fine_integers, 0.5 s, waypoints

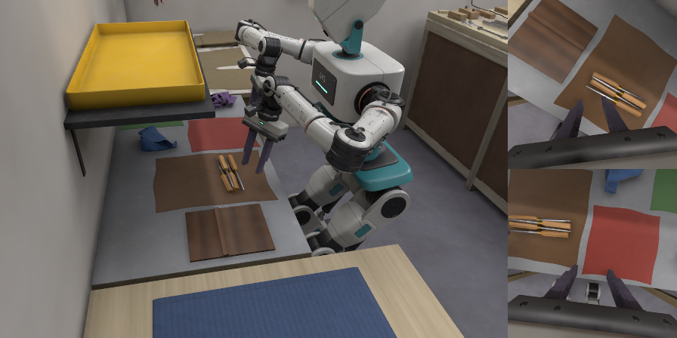R 366 -78 104, 21 -1 -98, -2 -100 0, 70. L 424 179 78, 26 0 -97, 62 -77 17, 45. Base. Camera 657 1172 756, -19 -80 -56, -97 22 1
36609,-7770,10412,31172,-296,3391,6995,42417,17947,7840,28465,10349,3676,4451,0,0,0

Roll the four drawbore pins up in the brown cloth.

37376,-3817,7231,31076,-314,4340,5368,40355,20694,6379,30124,5286,4537,4151,0,-1,-3
